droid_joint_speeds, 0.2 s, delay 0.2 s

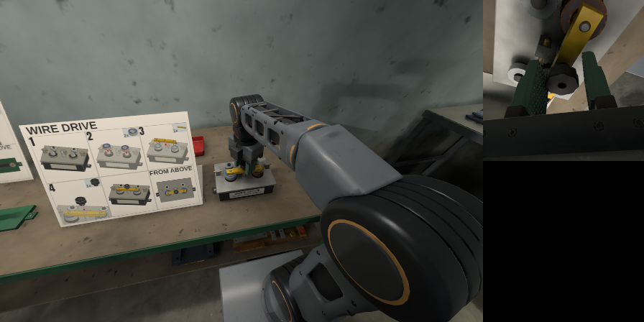R joints -11 -8 109 1 79 -112, 383 65 113, 0 1 -100, -84 -55 -1, 39. Torso joints 270. Base. Camera 21 150 483, 71 -14 -69, -20 -98 0

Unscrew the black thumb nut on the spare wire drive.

[-0.01, 0.01, 0.00, 0.01, 0.01, 2.14, 0.59, 0.000, 0.000, 0.000, 0.00]
